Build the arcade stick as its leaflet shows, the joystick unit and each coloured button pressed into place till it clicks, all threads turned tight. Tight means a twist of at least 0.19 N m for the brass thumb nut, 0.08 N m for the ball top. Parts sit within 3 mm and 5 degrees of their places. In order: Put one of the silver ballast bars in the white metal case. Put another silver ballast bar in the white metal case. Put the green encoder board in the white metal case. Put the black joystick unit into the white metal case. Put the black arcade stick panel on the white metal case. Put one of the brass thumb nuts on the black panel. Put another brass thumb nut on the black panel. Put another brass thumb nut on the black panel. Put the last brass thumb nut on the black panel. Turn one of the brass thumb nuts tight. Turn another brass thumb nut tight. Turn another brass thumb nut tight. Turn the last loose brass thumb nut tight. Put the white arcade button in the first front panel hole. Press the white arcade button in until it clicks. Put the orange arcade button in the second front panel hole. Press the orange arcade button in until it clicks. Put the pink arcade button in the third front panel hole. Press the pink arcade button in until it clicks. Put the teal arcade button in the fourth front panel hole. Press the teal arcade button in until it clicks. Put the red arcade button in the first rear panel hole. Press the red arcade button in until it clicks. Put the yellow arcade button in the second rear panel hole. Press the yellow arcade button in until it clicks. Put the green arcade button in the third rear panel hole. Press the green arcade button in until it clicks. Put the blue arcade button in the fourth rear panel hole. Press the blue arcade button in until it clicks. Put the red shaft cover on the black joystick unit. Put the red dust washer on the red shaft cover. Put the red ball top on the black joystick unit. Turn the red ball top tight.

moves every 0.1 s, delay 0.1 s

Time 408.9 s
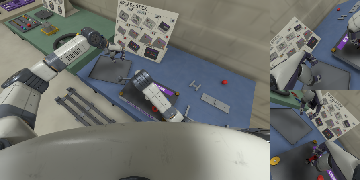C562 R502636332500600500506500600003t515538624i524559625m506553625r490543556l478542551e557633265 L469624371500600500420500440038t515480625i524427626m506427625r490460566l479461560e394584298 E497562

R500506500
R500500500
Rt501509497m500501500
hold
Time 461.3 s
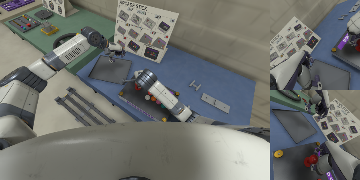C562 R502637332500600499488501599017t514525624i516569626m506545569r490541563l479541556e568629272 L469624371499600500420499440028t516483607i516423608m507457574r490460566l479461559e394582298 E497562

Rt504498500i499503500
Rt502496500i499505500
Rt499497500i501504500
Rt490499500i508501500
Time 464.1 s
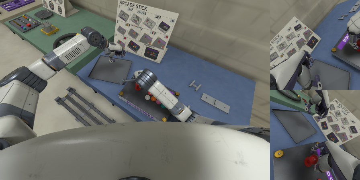C562 R502637332500600499488501599013t496528625i534567626m506545569r490541562l479541556e568629272 L469624371499600500420499440028t516483607i516423608m507457574r490460566l479461559e394582298 E497562

Rt508511499i493489498
Rt509507500i494493499
Rt509506500
Rt510506500i495495498
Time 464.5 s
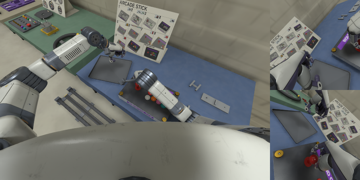C562 R502637332500600499488501599007t499532624i530563626m506545569r490541562l479541556e568629272 L469624371499600500420499440028t516483607i516423608m507457574r490460566l479461559e394582298 E497562

Rt511506499i494495498
Rt512506498i492495497
Rt513507498i491495498
Rt513508498i491494498
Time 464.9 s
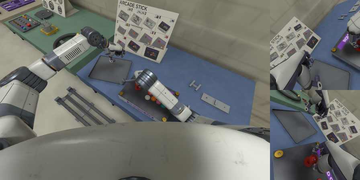C562 R502637332500600499488501599013t504528624i525566626m506545569r490541562l479541556e568629272 L469624371499600500420499440028t516483607i516423608m507457574r490460566l479461559e394582298 E497562

Rt513509498i493492498
Rt511511497
Rt506500499i497501500
Rt503498499i498504500
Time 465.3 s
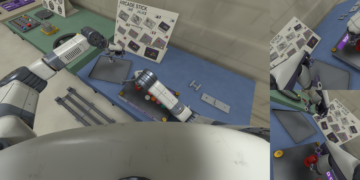C562 R502637332500600499488501599017t516525625i515570626m506545569r490541562l479541556e568629272 L469624371499600500420499440028t516483607i516423608m507457574r490460566l479461559e393582298 E497562

Rt502496500i499505500
Rt497497500i502504500
Rt489499500i510500500
Rt482505500i516495500
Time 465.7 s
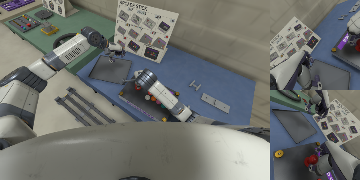C562 R502637332500600499488501599023t513521624i518574626m506545569r490541562l479541556e568629272 L469624371499600500420499440028t516483607i516423608m507457574r490460566l479461559e394582298 E497562

Rt481509500i517491500
Rt489510499i510491499
Rt499510500i501491499
Rt507511499i495490498
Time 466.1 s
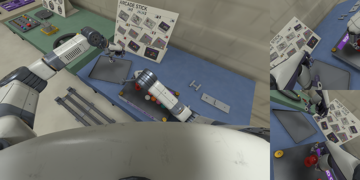C562 R502637332500600499488501599008t496531624i533564625m506545569r490541562l479541556e568629272 L469624371499600500420499440028t516483607i516423608m507457574r490460566l479461559e394582298 E497562

Rt509510499i494490498
Rt509507500i495494499
Rt510505500i495495498
Rt511505499i493495498
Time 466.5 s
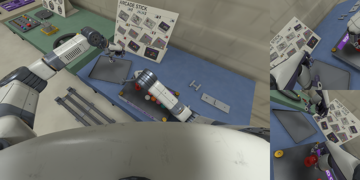C562 R502637332500600499488501599007t499532624i530563626m506545569r490541562l479541556e568629272 L469624371499600500420499440028t516483607i516423608m507457574r490460566l479461559e394582298 E497562

Rt512505499i492495498
Rt513506498i492495498
Rt513508498i492494498
Rt513509497i493493497
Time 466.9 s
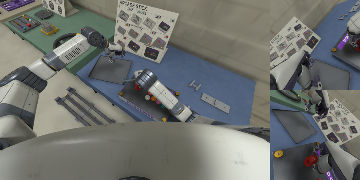C562 R502637332500600499488501599015t507526625i522568626m506545569r490541562l479541556e568629272 L469624371499600500420499440028t516483607i516423608m507457574r490460566l479461559e394582298 E497562

Rt511510497i494492498
Rt509511497
Rt504499500i497502500
Rt503496500i499505500
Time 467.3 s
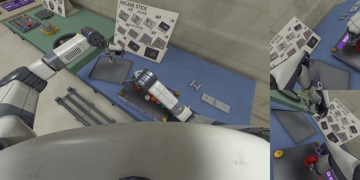C562 R502637332500600499488501599017t516525624i514570626m506545569r490541562l479541556e568629272 L469624371499600500420499440028t516483607i516423608m507457574r490460566l479461559e394582298 E497562

Rt500496500
R500500500t493498500i507502500
Rt484502500i514498500
Rt480507500i518493500
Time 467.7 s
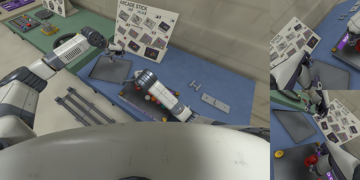C562 R502637332500600499488501599022t513522624i518574626m506545569r490541563l479541556e568629272 L469624371499600500420500440028t516483607i516423608m507457574r490460566l479461559e394582298 E497562

Rt485510500i513491500
Rt495510499i505491499
Rt505511499i497490498
Rt509511499i494489498
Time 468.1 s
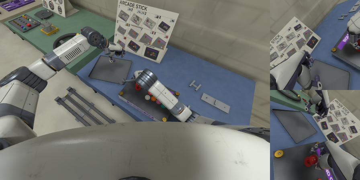C562 R502637332500600499488501599007t496532624i533564625m506545569r490541562l479541556e568629272 L469624371499600500420499440028t516483607i516423608m507457574r490460566l479461559e394582298 E497562

Rt510506500i495493499
Ri495494498
Rt510505500i494495498
Rt511505499i493495498
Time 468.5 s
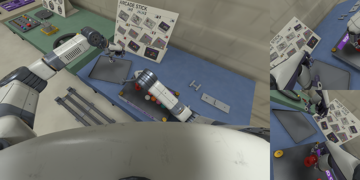C562 R502637332500600499488501599008t500531625i530563626m506545569r490541563l479541556e568629272 L469624371499600500420499440028t516483607i516423608m507457574r490460566l479461559e394582298 E497562

Rt513506498i492495498
Rt513507498i491494498
Rt513508497i491493497
Rt512510497i493492497
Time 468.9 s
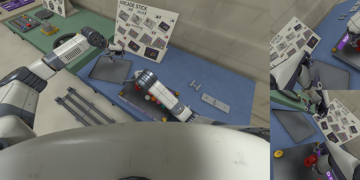C562 R502637332500600499488501599015t508526625i521568626m506545569r490541562l479541556e568629272 L469624371499600500420499440028t516483607i516423608m507457574r490460566l479461559e394582298 E497562

Rt510511497i496491498
Rt505500499i498501500
Rt503497499i499504500
Rt501496500i499505500
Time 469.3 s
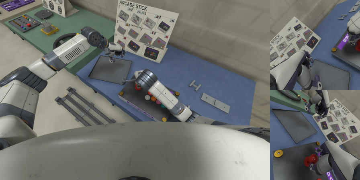C562 R502637332500600499488501599019t517524624i515571626m506545569r490541563l479541556e568629272 L469624371499600500420499440028t516483607i516423608m507457574r490460566l479461559e394582298 E497562

Rt495497500i503503500
Rt487500500i511500500
Rt481505500i517494500
Rt483509500i517491500
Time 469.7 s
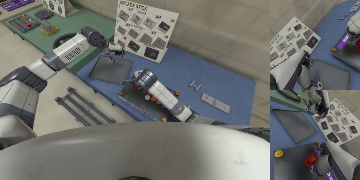C562 R502637332500600499488501599021t505523624i525573626m506545569r490541562l479541556e568629272 L469624371499600500420499440028t516483607i516423608m507457574r490460566l479461559e394582298 E497562

Rt492510500i509491500
Rt501511500i500490499
Rt508511500i494489498
Rt510507500i494492498
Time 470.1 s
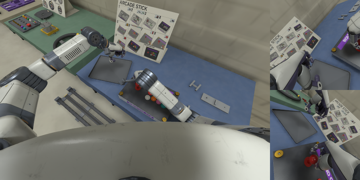C562 R502637332500600499488501599005t497533624i532561625m506545569r490541562l479541556e568629272 L469624371499600500420499440028t516483607i516423608m507457574r490460566l479461559e394582298 E497562

Ri495494498
Rt509506499i494495498
Rt510506499i493495498
Rt512506498i492495497
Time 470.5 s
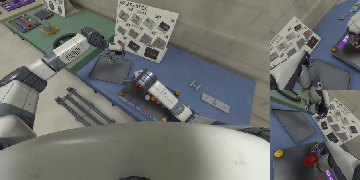C562 R502637332500600499488501599008t500531624i529564626m506545569r490541562l479541556e568629272 L469624371499600500420499440028t516483607i516423608m507457574r490460566l479461559e394582298 E497562

Rt513506498i492495498
Rt513508498i492494498
Rt512509497i492492498
Rt510510497
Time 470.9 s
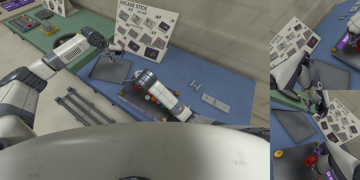C562 R502637332500600499488501599016t511526625i518569626m506545569r490541563l479541556e568629272 L469624371499600500420499440028t516483607i516423608m507457574r490460566l479461559e394582298 E497562

Rt506500499i496501500
Rt503498500i498503500
Rt502496500i499505500
Rt499497500i501504500
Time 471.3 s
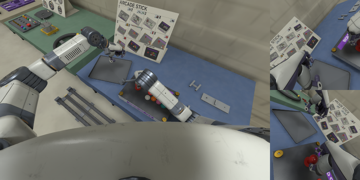C562 R502637332499600499488501599019t516524624i514572626m506545569r490541562l479541556e568629272 L469624371499600500420499440028t516483607i516423608m507457574r490460566l479461559e394582298 E497562

R500501500t491499500i508501500
Rt483504500i515496500
Rt481508500i518492500
Rt487509499i512491499
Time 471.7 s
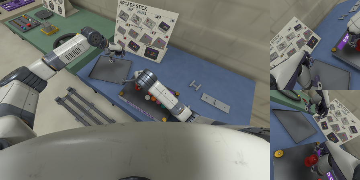C562 R502637332500600499488501599020t504523625i526572626m506545569r490541562l479541556e568629272 L469624371499600500420499440028t516483607i516423608m507457574r490460566l479461559e394582298 E497562

Rt497510500i503491499
Rt505511499i496490498
Rt508511499i493490498
Rt509507500i495493499
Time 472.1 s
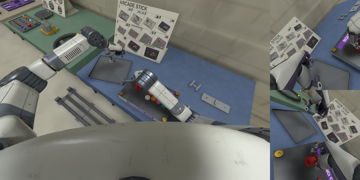C562 R502637332500600499488501599005t497533624i532562625m506545569r490541562l479541556e568629272 L469624371499600500420499440028t516483607i516423608m507457574r490460566l479461559e394582298 E497562

Rt510505500i495494499
Rt511505499i494495498
Rt512505498i493495497
Rt512506498i491495497
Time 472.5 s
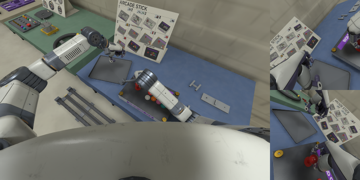C562 R502637332500600499488501599010t501530624i529564626m506545569r490541563l479541556e568629272 L469624371499600500420499440028t516483607i516423608m507457574r490460566l479461559e394582298 E497562

Rt512507498i491494498
Rt512509498i491493498
Rt511510497i494492498
Rt509511497
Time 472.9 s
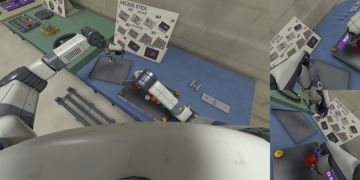C562 R502637332500600499488501599016t513526625i516569626m506545569r490541563l479541556e568629271 L469624371499600500420499440028t516483607i516423608m507457574r490460566l479461559e394582298 E497562

Rt504499499i498502500
Rt503496499i499505500
Rt501496500
Rt494497500i505503500
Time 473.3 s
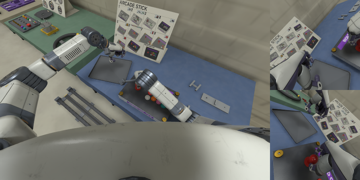C562 R502637332499600499488501599020t517523624i514573626m506545569r490541562l479541556e568629271 L469624371499600500420499440028t516483607i516423608m507457574r490460566l479461559e394582298 E497562

Rt486501500i513498500
Rt481507500i518493500
Rt483509500i515491500
Rt492510500i506491499
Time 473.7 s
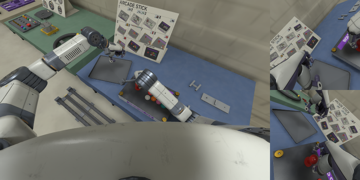C562 R502637332500600499488501599015t498526624i532568626m506545569r490541563l479541556e568629272 L469624371499600500420499440028t516483607i516423608m507457574r490460566l479461559e394582298 E497562

Rt503511500i498490499
Rt509512499i494489498
Rt510507500i495493499
Ri495494498
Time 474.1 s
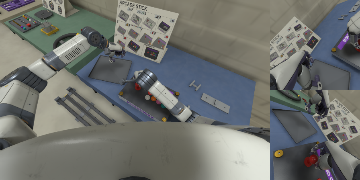C562 R502637332500600499488501599005t498533624i532562625m506545569r490541563l479541556e568629272 L469624371499600500420499440028t516483607i516423608m507457574r490460566l479461559e394582298 E497562

Rt510505500i494495498
Rt511505499i493495498
Rt512506498i492495498
Rt513506498i491495498
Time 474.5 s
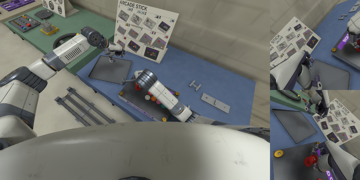C562 R502637332500600499488501599011t502529625i528565626m506545569r490541562l479541556e568629272 L469624371499600500420499440028t516483607i516423608m507457574r490460566l479461559e394582298 E497562

Rt513508497i491493497
Rt512509497i492492497
Rt510510497i495491498
Rt505500499i497501500
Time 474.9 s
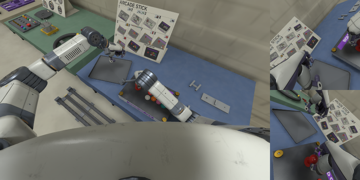C562 R502637332500600499488501599016t513525624i516569625m506545569r490541562l479541556e568629271 L469624371499600500420499440028t516483607i516423608m507457574r490460566l479461559e394582298 E497562

Rt503498499i499504500
Rt501496500i499505500
Rt497497500i502503500
Rt489499500i510500500
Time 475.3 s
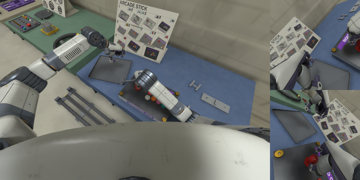C562 R502637332500600499488501599022t516522624i514574626m506545569r490541563l479541556e568629272 L469624371499600500420500440028t516483607i516423608m507457574r490460566l479461559e394582298 E497562

Rt482504500i517495500
Rt482508500i518492500
Rt489510500i510491500
Rt499511500i501491499
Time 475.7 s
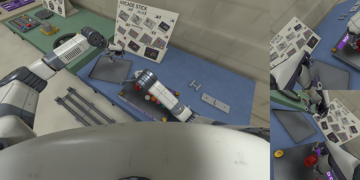C562 R502637332500600499488501599013t496528624i534567626m506545569r490541563l479541556e568629272 L469624371499600500420499440028t516483607i516423608m507457574r490460566l479461559e394582298 E497562

Rt506511500i494489498
Rt508510499i493490497
Rt509506500i495494498
Rt510505499i495494498
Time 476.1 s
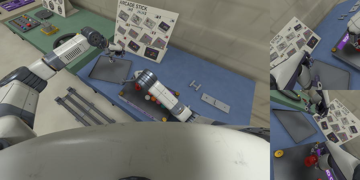C562 R502637332500600499488501599005t497533624i531562625m506545569r490541563l479541556e568629272 L469624371499600500420499440028t516483607i516423608m507457574r490460566l479461559e394582298 E497562

Rt511505499i494495498
Rt512505499i493495498
Rt513506499i492495498
Rt513507498i491494498
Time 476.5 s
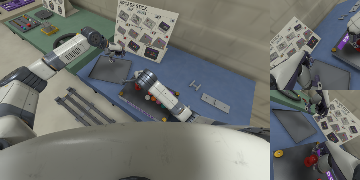C562 R502637332500600499488501599013t505528625i525567626m506545569r490541562l479541556e568629271 L469624371499600500420499440028t516483607i516423608m507457574r490460566l479461559e394582298 E497562

Rt513509497i492493497
Rt511510497i494491498
hold
Rt504499499i498502500
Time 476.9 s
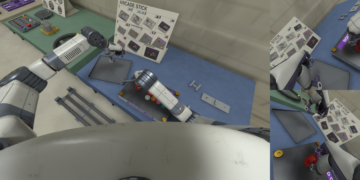C562 R502637332500600499488501599016t515526624i515569626m506545569r490541562l479541556e568629271 L469624371499600500420499440028t516483607i516423608m507457574r490460566l479461559e394582298 E497562

Rt502496500i499505500
Rt500496500
Rt492498500i506502500
Rt484502500i514497500
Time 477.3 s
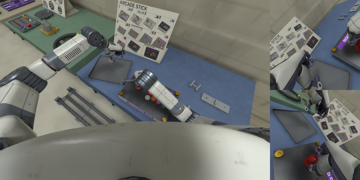C562 R502637332500600499488501599022t515522624i516574626m506545569r490541563l479541556e568629272 L469624371499600500420500440028t516483607i516423608m507457574r490460566l479461559e394582298 E497562

Rt481507500i519493500
Rt486509500i514491500
Rt495510499i505491499
Rt504511499i496490498
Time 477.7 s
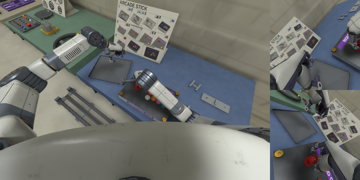C562 R502637332500600499488501599010t496530624i534565626m506545569r490541563l479541556e568629272 L469624371499600500420499440028t516483607i516423608m507457574r490460566l479461559e394582298 E497562

Rt508511499i493489498
Rt509507500i494493498
Rt509505500i495494498
Rt510505500i494495498
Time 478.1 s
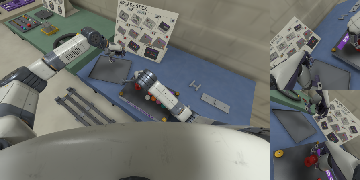C562 R502637332500600499488501599006t498532624i531563625m506545569r490541563l479541556e568629272 L469624371499600500420499440028t516483607i516423608m507457574r490460566l479461559e394582298 E497562

Rt511505499i493495498
Rt512506498i492495498
Rt513507498i492494498
Rt513508498i492493498
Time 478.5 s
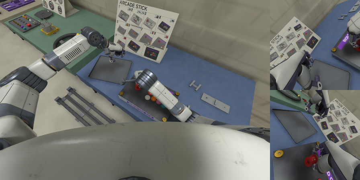C562 R502637332500600499488501599014t506527624i523568626m506545569r490541563l479541556e568629272 L469624371499600500420499440028t516483607i516423608m507457574r490460566l479461559e394582298 E497562

Rt512509497i493492497
Rt510510497i496491498
Rt505500499i497501500
Rt503497500i499504500
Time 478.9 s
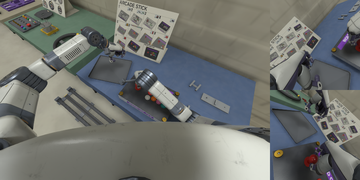C562 R502637332500600499488501599017t516525624i515570626m506545569r490541562l479541556e568629271 L469624371499600500420499440028t516483607i516423608m507457574r490460566l479461559e394582298 E497562

Rt501496500i499505500
Rt496497500i504503500
Rt487500500i511499500
Rt481505500i517494500
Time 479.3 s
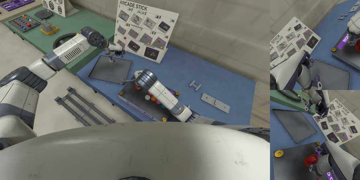C562 R502637332500600499488501599022t512522624i519574626m506545569r490541563l479541556e568629272 L469624371499600500420499440028t516483607i516423608m507457574r490460566l479461559e394582298 E497562

Rt482509500i516491500
Rt491510500i508491500
Rt501511500i500491499
Rt508512499i494489498
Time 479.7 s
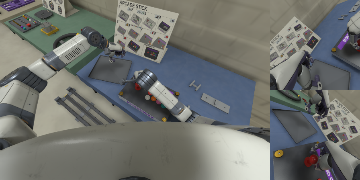C562 R502637332500600499488501599007t496532624i533563626m506545569r490541563l479541556e568629272 L469624371499600500420499440028t516483607i516423608m507457574r490460566l479461559e394582298 E497562

Rt510507500i494492498
hold
Rt510505500i495494498
Rt511506499i494495498
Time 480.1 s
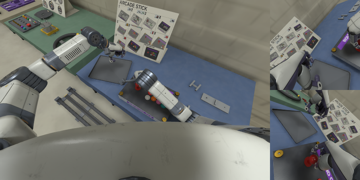C562 R502637332500600499488501599007t499531625i530563626m506545569r490541562l479541556e568629271 L469624371499600500420499440028t516483607i516423608m507457574r490460566l479461559e394582298 E497562

Rt512506498i492495497
Rt513506497i491495497
Rt513507497i491494497
Rt512509497i492492498
